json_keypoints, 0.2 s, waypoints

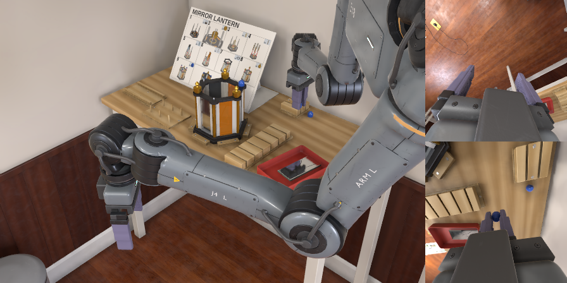R 84 -625 111, 0 0 -100, -67 -75 1, 19. L 496 63 246, 0 0 -100, 0 -100 0, 94. Base. Camera 281 712 917, 6 -81 -58, -100 -5 -3
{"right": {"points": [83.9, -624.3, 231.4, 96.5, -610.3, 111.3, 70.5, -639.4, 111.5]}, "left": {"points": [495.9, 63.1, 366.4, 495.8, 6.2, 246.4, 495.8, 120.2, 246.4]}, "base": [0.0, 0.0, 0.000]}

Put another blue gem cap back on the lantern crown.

{"right": {"points": [108.3, -629.5, 276.0, 114.7, -622.2, 156.0, 101.4, -637.1, 156.1]}, "left": {"points": [496.2, 62.9, 366.6, 496.2, 5.9, 246.6, 496.2, 119.9, 246.6]}, "base": [-0.1, 0.0, 0.000]}
